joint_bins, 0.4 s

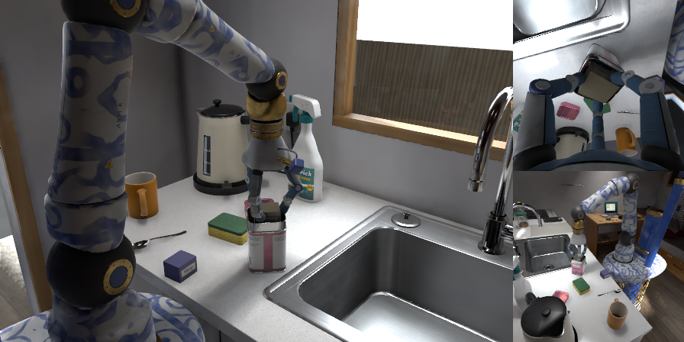R joints -8 6 -7 116 1 58 -136, 425 12 1036, 0 0 -100, -73 69 0, 44, tips 0 -30 145, 26 14 146, -27 14 146. Torso joints 536. Camera -171 -519 1438, 68 63 -38, 68 -74 -2

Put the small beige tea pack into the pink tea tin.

127 122 129 128 127 134 129 87 128 122 130 137 132 130 119 132 130 128
